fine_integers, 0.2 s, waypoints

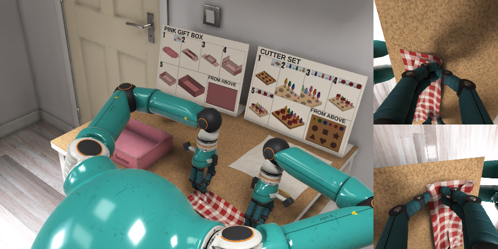R 395 -113 21, -21 1 -98, -98 5 21, 19, tips 0 -18 146, 12 17 147, -12 18 147. L 401 93 40, -10 1 -100, 99 -5 -10, 0, tips 0 8 146, 12 -2 147, -12 0 146. Base. Camera -402 -522 897, 65 55 -53, 65 -76 0
39512,-11319,2081,20596,-21637,-2360,1856,0,-1823,14566,1152,1731,14707,-1151,1755,14704,40070,9334,4021,-22240,-21087,1000,0,0,816,14575,1152,-157,14708,-1151,17,14634,0,0,0

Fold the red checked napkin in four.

38992,-11263,1814,20545,-21557,-2456,390,0,-1058,14576,1151,884,14685,-1152,907,14682,40071,9334,3989,-22142,-21149,1049,0,0,-1926,12887,1152,2055,13430,-1151,2023,13440,-26,28,-1
